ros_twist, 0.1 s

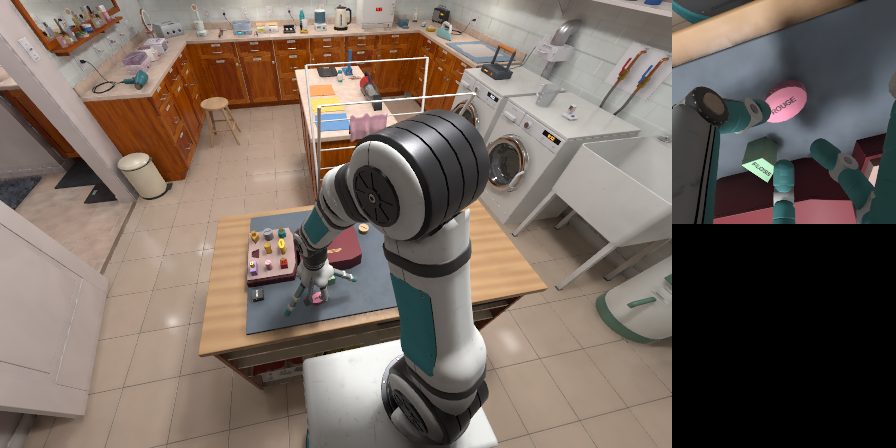R 399 158 98, 0 0 -100, 95 31 0, 45, tips 0 -30 146, 113 -37 129, 18 25 147, -18 25 146, -113 -37 129. Base. Camera 18 173 839, 64 -13 -75, -19 -98 0

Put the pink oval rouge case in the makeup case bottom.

twist: {linear: {x: -0.003, y: 0.000, z: -0.030}, angular: {x: 0.00, y: 0.00, z: 0.00}}
gripper: {position: 0.045}
thumb: {thumb_x: 0.000, thumb_y: 0.000, thumb_z: 0.000}
index: {index_x: 0.000, index_y: 0.000, index_z: 0.000}
middle: {middle_x: 0.000, middle_y: 0.000, middle_z: 0.000}
ring: {ring_x: 0.000, ring_y: 0.000, ring_z: 0.000}
little: {little_x: 0.000, little_y: 0.000, little_z: 0.000}
cmd_vel: {linear: {x: 0.000, y: 0.000}, angular: {z: 0.00}}
